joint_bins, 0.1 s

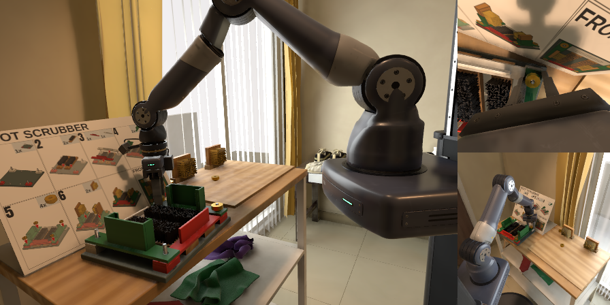R joints 15 60 70 -1 49 164, 581 -147 52, 0 -2 -100, 3 -100 2, 35. Torso joints 536. Base. Camera 416 587 314, -4 -98 -20, -100 5 -6

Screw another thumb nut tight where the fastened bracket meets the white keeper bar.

128 125 129 128 130 127 83 128 128 128 128
